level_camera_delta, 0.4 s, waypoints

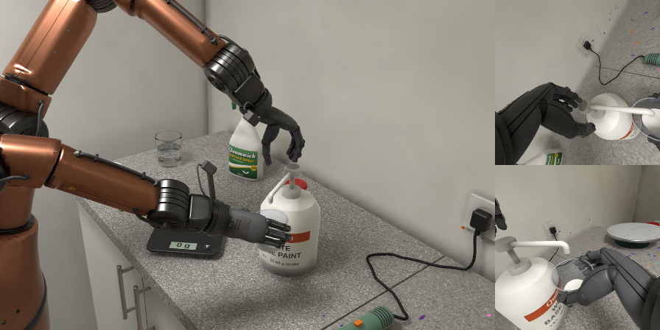R 50 545 821, 47 54 70, 83 -1 -55, 57, tips 13 5 104, 17 74 105, 3 75 105, -11 71 102. L 73 443 908, 0 100 -1, -93 -1 -36, 42, tips 12 -12 105, 18 -66 105, 4 -66 106, -10 -67 102. Camera 1575, 1 45 89, 100 -1 0

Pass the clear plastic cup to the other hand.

R489500495500500500485t500505500i501497501m500500500r500499500 L480484503494503498539t500523499i500477500m500476500r500477500
